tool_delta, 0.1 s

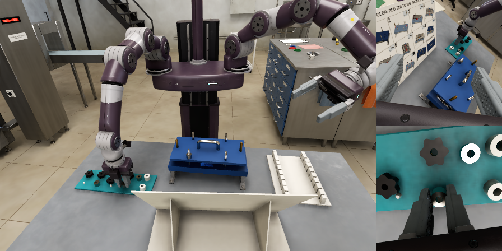R -281 616 593, 0 99 10, 100 1 -7, 21. L 327 278 541, -89 40 -21, -34 -29 90, 94. Base. Camera 651, -2 52 85, 100 4 0

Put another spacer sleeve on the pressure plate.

R503500480500500500479 L500500500
